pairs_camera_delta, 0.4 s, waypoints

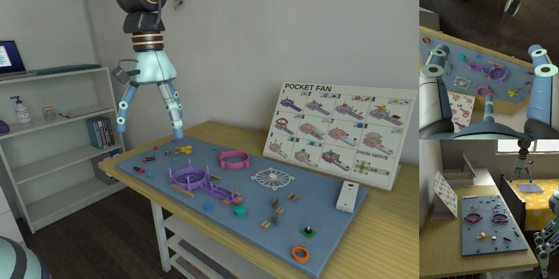R -109 -36 553, 6 93 37, -59 -26 76, 142, tips 0 -82 147, 71 41 147, -71 41 147. Base. Camera 441, -6 -93 -37

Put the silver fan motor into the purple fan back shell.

position x=-1 y=+0 z=-1 rotation rx=+0.1 ry=+0.0 rz=+0.0 | base forward=+94 left=+41 turn_left=+7.9
